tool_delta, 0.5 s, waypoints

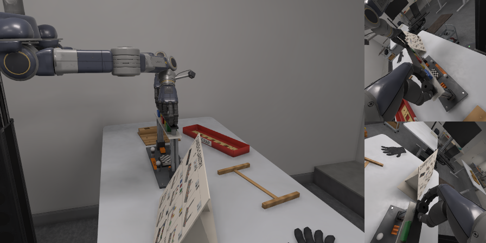R -43 319 1078, 0 100 -1, 8 -1 -100, 28, tips 15 25 124, 24 68 125, 6 67 126, -10 43 56, -22 42 51. L -127 319 1418, 0 100 -1, -7 1 100, 26, tips 16 -25 124, 24 -66 125, 6 -67 125, -10 -43 56, -22 -42 51. Base. Camera 1340, -1 29 96, 100 2 0

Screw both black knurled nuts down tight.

R501500500500500481501t500499500i500502500m500502500r500500500l500500500 L500499500499501482501t500502500i500499500m500498500r500500500l500500500 B500500500
